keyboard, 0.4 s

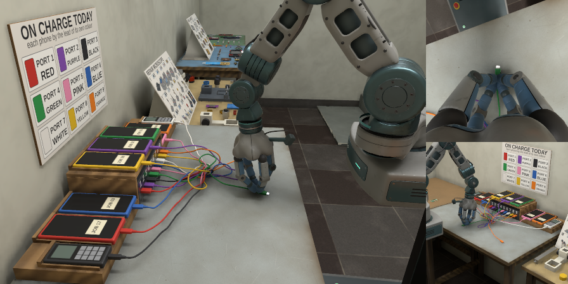R 121 506 809, 15 99 -5, -91 12 -39, 1, tips 0 -10 157, 10 0 158, 0 10 158, -10 0 159. Base. Camera 530, 0 42 91, 100 0 0

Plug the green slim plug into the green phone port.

> d1 f3 x1 thumb 0 -12 4 index 17 0 6 middle 0 18 7 ring -19 0 7
